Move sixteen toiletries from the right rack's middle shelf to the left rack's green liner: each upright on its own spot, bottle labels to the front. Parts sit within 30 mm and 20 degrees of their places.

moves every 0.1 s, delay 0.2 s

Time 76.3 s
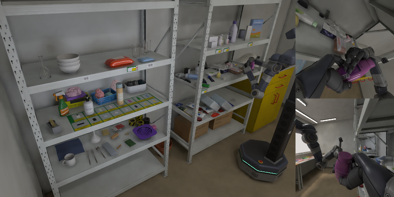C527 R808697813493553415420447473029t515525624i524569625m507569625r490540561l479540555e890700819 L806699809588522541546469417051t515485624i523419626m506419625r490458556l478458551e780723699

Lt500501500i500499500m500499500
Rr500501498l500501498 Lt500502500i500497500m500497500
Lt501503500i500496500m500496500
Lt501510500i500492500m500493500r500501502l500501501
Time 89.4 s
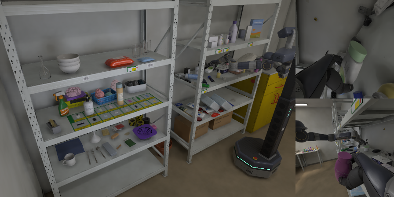C527 R835692826473561425406466507029t515525624i524568625m506568625r490543556l478542551e913712813 L699706839455588487559518421063t516492625i524414625m506414625r490458556l478458551e726666746

L514485449515495494500e500517445
L518486449513495493500e505515448
L521486451511496491500e509514452
L522486452509496490500e511511454
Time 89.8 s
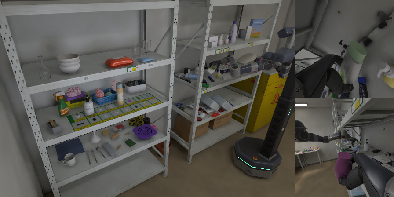C527 R835692826473561425406466507029t515525624i524568625m506568625r490543556l478542551e913712813 L700699818462592506567532433063t516492625i524414625m506414625r490458556l478458551e723672720

L522485453508495488500e513508459
L522482455507494485500e514507464
L522479456506494484500e514504468
L522479457506494485500e515502470
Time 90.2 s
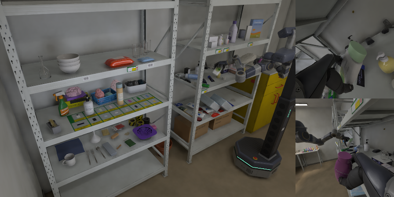C527 R835692826473561425406466506029t515525624i524568625m506568625r490543556l478542551e913712813 L709693797475595519576531443063t515492625i524414625m506414625r490458556l478458551e728677698

L522479459506495489500e516502472
L521480463505496492500e516503475
L517484469503497494500e514503479
L513488477502499496500e511502485
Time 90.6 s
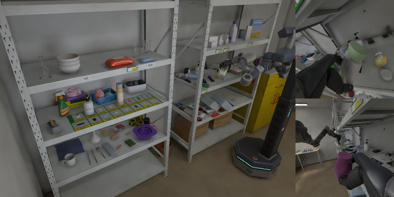C527 R835692826473561425406466506029t515525624i524568625m506568625r490543556l478542551e913712813 L719684779492596528586520453063t515492625i524414625m506414625r490458556l478458551e736679683

L508493488501500498500e505501493
Le501500498
hold
hold
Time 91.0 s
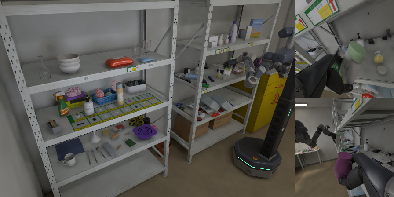C527 R835692826473561425406466506029t515525624i524568625m506568625r490543556l478542551e913712813 L724679768497595532588517456063t515492625i524414625m506414625r490458556l478458551e741680676

hold
hold
hold
L502498499
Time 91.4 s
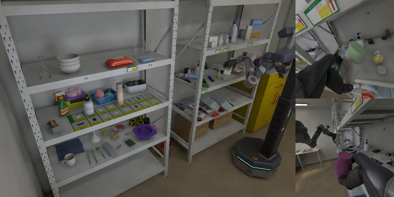C527 R835692826473561425406466506029t515525624i524568625m506568625r490543556l478542551e913712813 L724679769497595531588517456063t515492625i524414625m506414625r490458556l478458551e741680676

hold
hold
hold
hold
B500503500
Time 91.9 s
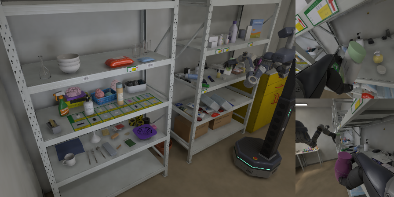C527 R835692826473561425406466506029t515525624i524568625m506568625r490543556l478542551e913712813 L724679769497595531588517456063t515492625i524414625m506414625r490458556l478458551e741680677

B500507500
B500512500
B499517500
B498522500
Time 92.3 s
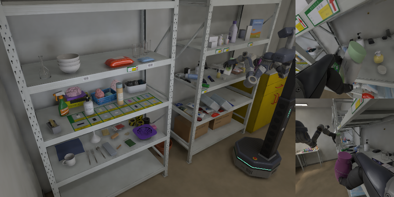C527 R834692825472560425406465507029t515525624i524568625m506568625r490543556l478542551e911712812 L723679768497595531588517456063t515492625i524414625m506414625r490458556l478458551e740680676

B498527500
L500499497 B499531500
B499536500
B498540500
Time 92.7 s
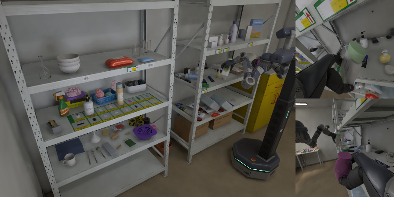C527 R825692819473561425406466507029t515525624i524568625m506568625r490543556l478542551e904712807 L715679762497595531588517456063t515492625i524414625m506414625r490458556l478458551e732680670

B497544500
B497547500
B497550500
B497554500
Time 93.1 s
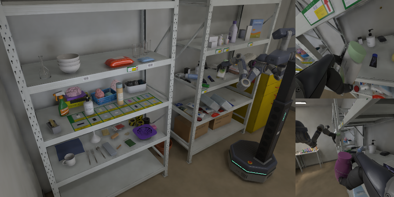C527 R810692809473561425406466507029t515525624i524568625m506568625r490543556l478542551e889712797 L699679751497595531588517456063t515492625i524414625m506414625r490458556l478458551e718680660

B497557500
B497559500
B497561500
B497564500
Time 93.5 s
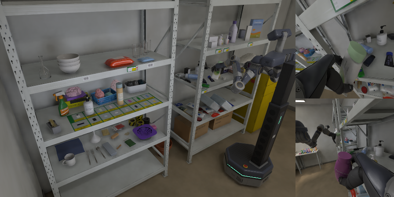C527 R790692794473561425406466507029t515525624i524568625m506568625r490543556l478542551e870712783 L680679737497595531588517456063t515492625i524414625m506414625r490458556l478458551e698680646

B497565500
B496566500
B496567500
B496568499
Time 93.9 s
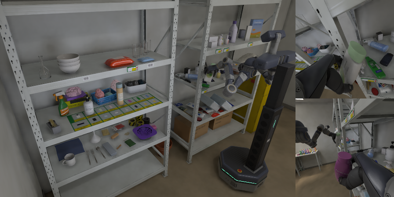C527 R766692777473561425406466506029t515525624i524568625m506568625r490543556l478542551e847712766 L656679720497595531588517456063t515492625i524414625m506414625r490458556l478458551e675680630

B497568500
B497567500
B497566500
B496565500
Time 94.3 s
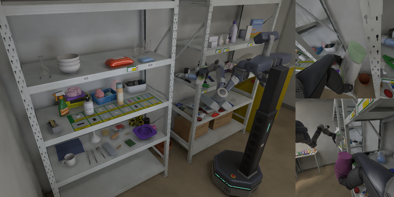C527 R742692759473561425406466506029t515525624i524568625m506568625r490543556l478542551e822712748 L631679702497595531588517456063t515492625i524414625m506414625r490458556l478458551e650680612

B496564500
B497563500
Rt502525493i498488497m500490497 B497561500
B497558500
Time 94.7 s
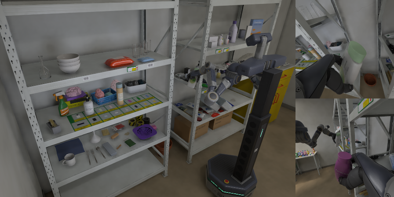C527 R718692743473561425406466507029t515525624i524568625m506568625r490543556l478542551e798712731 L607679685497595531588517456063t515492625i524414625m506414625r490458556l478458551e627680595

B497555500
B497553500
L503498500 B497549500
B498545500
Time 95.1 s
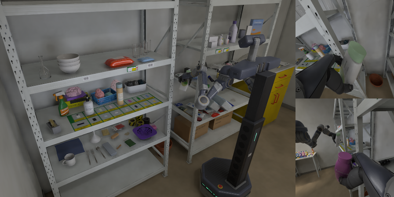C527 R697692728473561425406466507029t515525624i524569625m507569625r490543556l478542551e777712716 L586679670498595531588517456063t515492625i524414625m506414625r490458556l478458551e605680580

B498542500
B498538499
B498533499
B498529500
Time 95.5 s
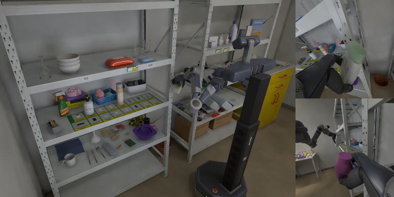C527 R681692716473561425406466507029t515525624i524569625m507569625r490543556l478542551e760712704 L570679659497595531588517456063t515492625i524414625m506414625r490458556l478458551e588680568

B499524501
B499519500
B499515500
B499510500
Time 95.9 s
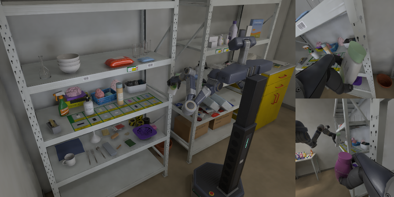C527 R671692709473561425406466507029t515525624i524569625m507569625r490543556l478542551e749712696 L560679652498595531588517456063t515492625i524414625m506414625r490458556l478458551e577680560

Rt504524492m499489496 B500505500
B500503500
B500506500
B500512500
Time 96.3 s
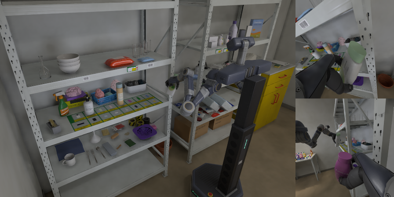C527 R668692707473561425406466507029t515525624i524569625m506569625r490543556l478542551e745712694 L557679650497595531588517456063t515492625i524414625m506414625r490458556l478458551e573680558

B500520500
B499526500
B499532500
B499537500
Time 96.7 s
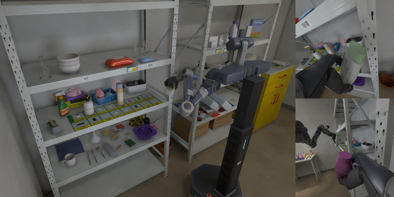C527 R665692705472560425406465507029t516525624i524569625m506569625r490543556l478542551e741712691 L554679648497595531588517456063t515492625i524414625m506414625r490458556l478458551e569680555

B499542500
B499547500
B499551501
B499555501
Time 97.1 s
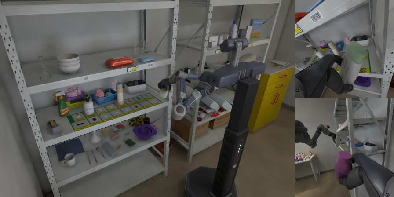C527 R648692694472561425406466507029t516525624i524569625m506569625r490543556l478542551e728712682 L538679637497595531588517456063t515492625i524414625m506414625r490458556l478458551e556680546

B499558500
B499561500
B499563500
B499564501
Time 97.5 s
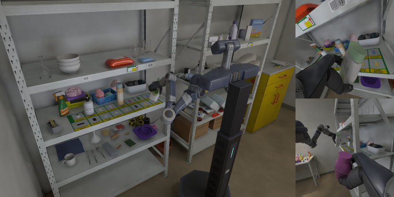C527 R627692680473561425406466507029t516525624i524569625m506569625r490543556l478542551e707712668 L516679623497595531588517456063t515492625i524414625m506414625r490458556l478458551e535680532

B498565501
B498566500
B499565500
B499564500
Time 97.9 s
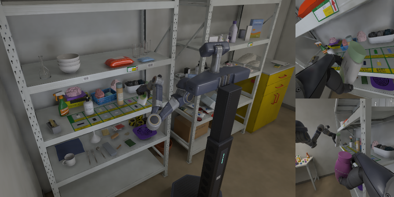C527 R603692664473561425406466506029t516525624i524569625m506569625r490543556l478542551e683712653 L492679606497595531588517456063t515492625i524414625m506414625r490458556l478458551e512680516

B498563500
B498561500
B499557501
Rt502524492i498487496 B499554501
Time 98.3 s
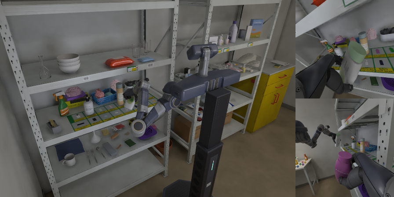C527 R579692648473561425406466506029t516525624i524569625m506569625r490543556l478542551e659712637 L468679590497595531588517456063t515492625i524414625m506414625r490458556l478458551e488680500

B499550500
B499546500
B499541500
B499536500
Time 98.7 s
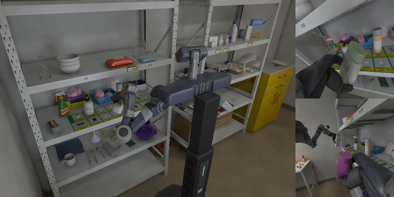C527 R559692634473561425406466506029t515525624i523569625m506569625r490543556l478542551e639712623 L448679577497595531588517456063t515492625i524414625m506414625r490458556l478458551e467680486

B500530500
B500524500
B500518500
B500512500
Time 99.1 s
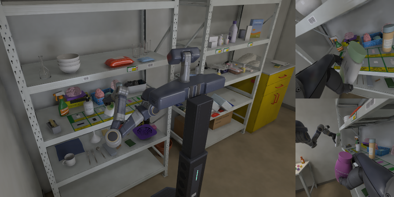C527 R546692626473561425406466506029t515525624i523569625m506569625r490543556l478542551e625712614 L436679568497595531588517456063t515492625i524414625m506414625r490458556l478458551e454680477

B500506500
hold
hold
hold
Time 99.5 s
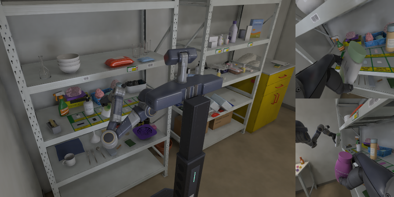C527 R542692623473561425406466506029t515525624i523569625m506569625r490543556l478542551e620712611 L432679566497595531588517456063t515492625i524414625m506414625r490458556l478458551e449680474

hold
hold
R490499503500502499500 L497503507501498500500
R479499508501504498500 L494507517503496500500
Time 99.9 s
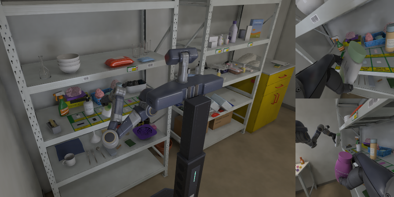C527 R543692624473561425406466506029t515525624i523569625m506569625r490543556l478542551e620712611 L433679566497595531588517456063t515492625i524414625m506414625r490458556l478458551e449680474

R469500514501507497500 L492511526504493499500
R463500517501510495500 L490514531506490499500
R461499517502512493500 L490514530508488499500e490511526
R460498515503514493500 L491512527509487498500e492510526
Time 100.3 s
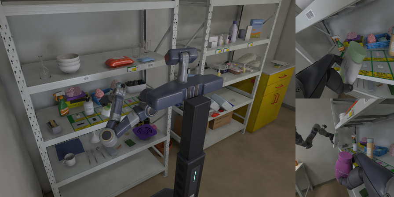C527 R534692627470562427406469511029t515525624i523569625m506569625r490543556l478542551e618710615 L430682573496594534591518463063t515492625i524414625m506414625r490458556l478458551e445682480

R463499514504516492500 L492511525510486498500e493511528
R465500515504516492500 L493510525510486498500e494512530
R465501520504516492500 L492510528509486498500e494510534
R465503525503517492500 L491511532508485498500e494508537
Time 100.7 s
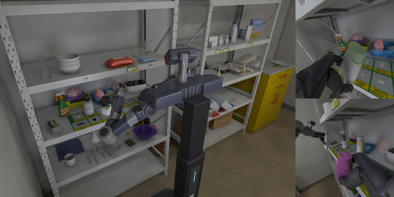C527 R514693636464570438407481532029t515525624i523569625m506569625r490543556l478542551e613705624 L424690589490588547597518487063t515492625i524414625m506414625r490458556l478458551e442687492

R465507529502517493500 L489511536508485498500e495506541
R465509532502516494500 L488511539508485498500e496505543
R465509534502515494500 L486510540508485498500e498503546
R465508534502514495500 L484509540508485499500e500500546
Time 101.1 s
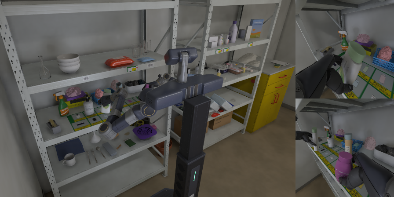C527 R498696649459576450416490553029t515525624i523569625m506569625r490543556l478542551e606698633 L419695605482582554598514511063t514492625i524414625m506414625r490458556l478458551e440691508

R465507533502514495500 L482508538508485499500e502496544
R465507532501514495500 L480508537507485499500e503494543
R466506531501513495500 L480508534507486499500e505493541
R467505529501512496500 L480507530507487499500e507493537
